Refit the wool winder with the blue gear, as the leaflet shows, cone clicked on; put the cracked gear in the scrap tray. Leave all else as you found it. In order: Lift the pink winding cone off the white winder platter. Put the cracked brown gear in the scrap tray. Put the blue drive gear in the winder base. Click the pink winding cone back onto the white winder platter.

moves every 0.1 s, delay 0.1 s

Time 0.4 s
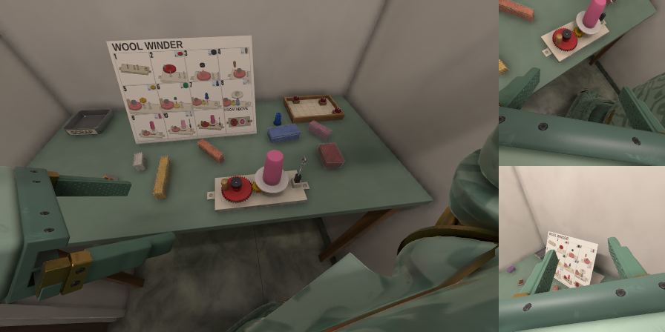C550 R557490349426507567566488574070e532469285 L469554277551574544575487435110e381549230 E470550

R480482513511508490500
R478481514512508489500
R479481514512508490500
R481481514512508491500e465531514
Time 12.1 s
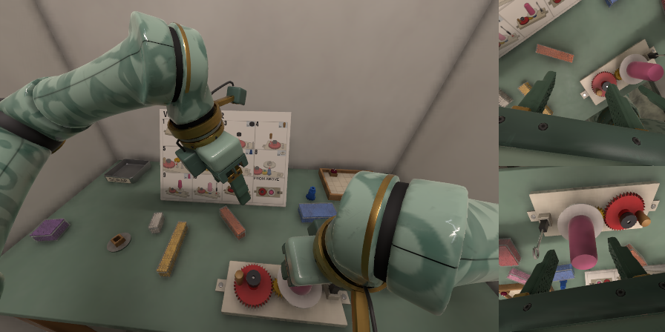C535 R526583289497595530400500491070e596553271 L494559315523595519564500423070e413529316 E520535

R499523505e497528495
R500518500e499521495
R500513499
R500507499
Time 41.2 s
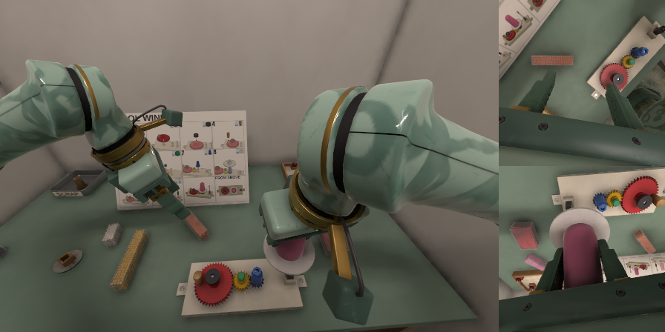C535 R516568294493595529403500476044e589539275 L467568314528594517553500415070e384542296 E520535

R477503501
R471511502501499500500e472511511
R471520502e473520510
R482529501e484526505
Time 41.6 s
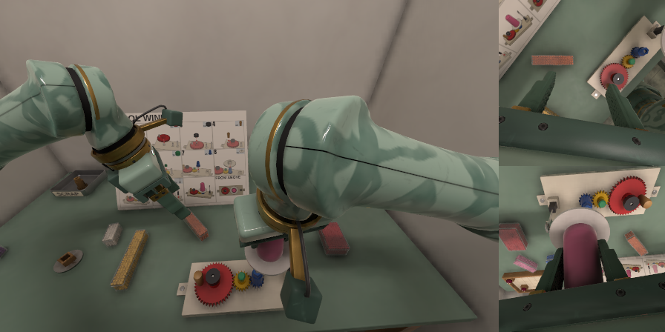C535 R505574295493595529403501476044e579542279 L467568314528594517553500415070e384542296 E520535

R493533499e495531500
R499531498
R500525499
R500518499
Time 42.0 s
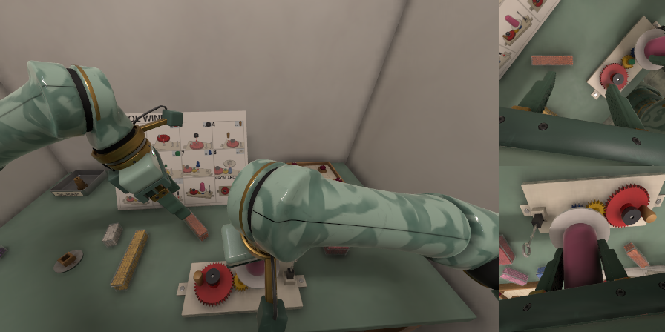C535 R504586295493595530403500476044e578554279 L467568314528594517553500415070e384542296 E520535

R500514499
R500512499
R501511499e500514498
R501509500
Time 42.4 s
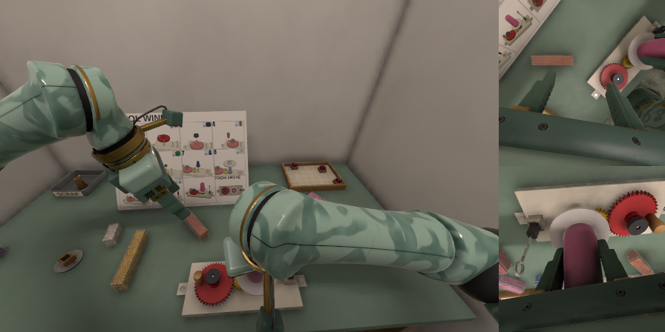C535 R504592295493595530403500476044e578559278 L467568314528594517553500415070e384542296 E520535

R500508500
R500505499
hold
R500502499
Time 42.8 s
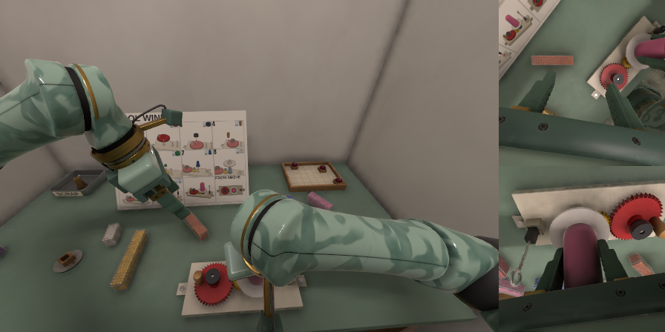C535 R504593295492595530403500476044e578561277 L467568314528594517553500415070e384542296 E520535

hold
R500502499499500500526
R500501499
R500500499
hold
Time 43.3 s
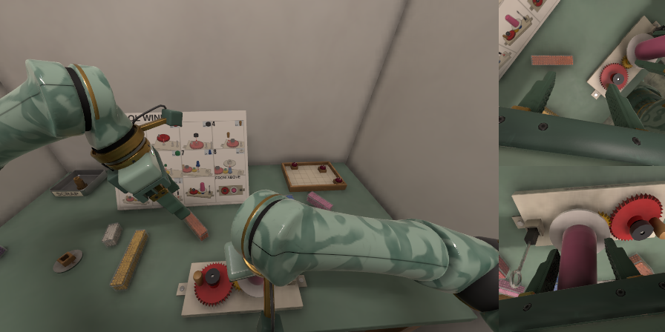C535 R504594295492595530403500476070e578561277 L467567314528594517553500415070e384542296 E520535

R500497500
R500489500
R500479499
R500468497e500470504
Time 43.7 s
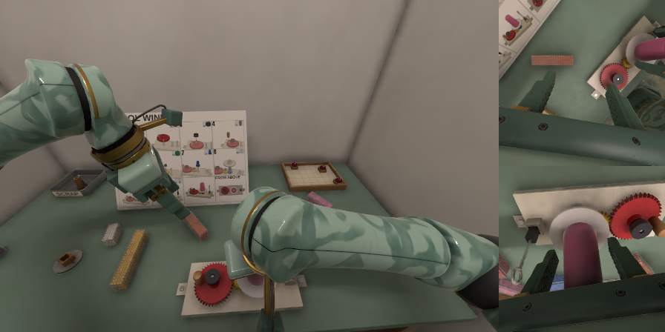C535 R504590295492595530403500476070e578557278 L467567314528594517553500415070e384542296 E520535

R501460494e500463504
R503459484e503458502
R506462475499500500500e506456498
R508468469e507459495
